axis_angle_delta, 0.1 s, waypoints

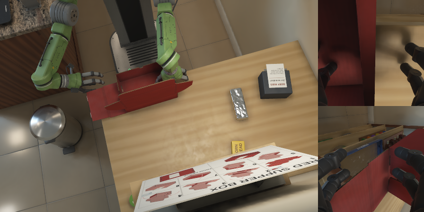R 477 -251 28, 3 76 -64, 3 64 77, 69, tips 18 -43 146, 18 43 146, -18 42 146, -18 -43 146. L 577 105 19, 2 6 -100, 1 100 6, 124, tips 18 58 147, 18 -82 144, -18 -63 145, -18 57 147. Base. Camera 1058 1 1253, -30 0 -95, 26 96 -8

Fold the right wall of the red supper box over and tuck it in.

right position: 1.2 1.6 5.7; rotation: -0.79 -0.56 -0.26 0.5; gripper: 7.0; thumb: 0.1 0.0 -0.1; index: 0.0 0.0 0.0; middle: 0.0 0.1 0.0; ring: 0.0 0.1 0.0
left position: -0.4 0.2 -1.2; rotation: 0.96 0.28 0.00 2.7; gripper: 10.3; thumb: 0.0 0.0 0.0; index: 0.0 1.1 0.3; middle: 0.0 0.5 0.1; ring: 0.0 0.0 0.0
base: 0.0 0.0 0.0
